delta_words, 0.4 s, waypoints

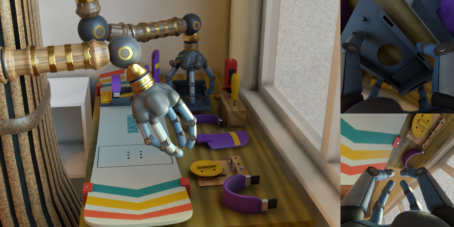R 20 553 1123, 48 88 -6, 86 -48 -19, 31, tips 0 -25 179, 25 0 179, 0 25 179, -25 0 179. L 80 677 1890, 0 100 0, -100 0 -3, 133, tips 0 77 179, 116 0 177, 0 -75 179, -116 0 177. Base. Camera 743, 0 38 92, 100 1 0

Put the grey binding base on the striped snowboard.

R tipaway 0 open 1t500500500i501500500m500500500r499500500 L left 3 up 35 near 44 close 15t500467494i499500500m500546489r500500500 B500500500
